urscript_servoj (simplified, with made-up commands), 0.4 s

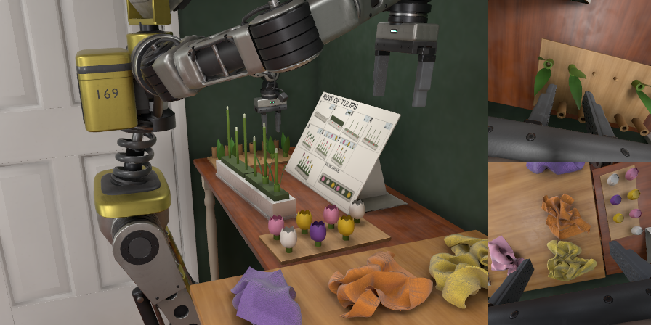R joints 119 65 -100 87 -77 112 -157, 418 -400 393, -8 0 -100, 0 100 0, 110. L joints 85 58 -108 58 -81 69 -90, 502 490 120, 3 2 -100, -100 0 -3, 39. Torso joints 448. Base. Camera -81 -1122 546, 27 91 -31, 96 -29 -4
right: servoj([2.0842, 1.1401, -1.7375, 1.5155, -1.3407, 1.9611, -2.7439])
right: rq_move(0)
left: servoj([1.4918, 1.0080, -1.8820, 1.0181, -1.4191, 1.2005, -1.5749])
left: rq_move(165)
set_torso([0.448])
set_base([0.000, 0.000, 0.0000])

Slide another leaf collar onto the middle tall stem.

right: servoj([2.0837, 1.1396, -1.7378, 1.5144, -1.3409, 1.9608, -2.7446])
left: servoj([1.3979, 1.0955, -1.7692, 0.9535, -1.1906, 1.1508, -1.7603])
